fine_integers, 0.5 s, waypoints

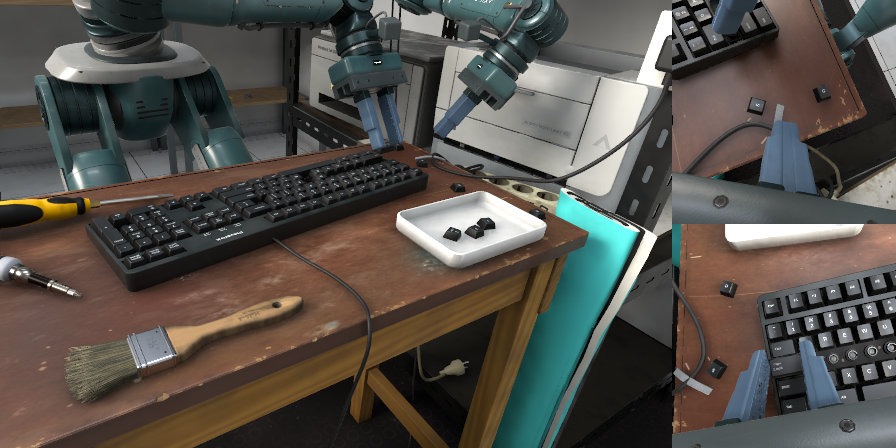R 462 160 59, 53 0 -85, 0 -100 0, 28. L 469 290 56, -36 -43 -83, -76 65 0, 0. Base. Camera 921 -359 289, -64 60 -49, 65 75 7
46202,16022,5856,-30210,20,-8601,2792,46877,29048,5556,10863,-23458,3339,0,0,0,0

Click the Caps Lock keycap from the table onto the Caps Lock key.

46030,15978,4690,-30220,25,-8608,2418,46873,29033,5543,10861,-23456,3338,30,-2,0,0
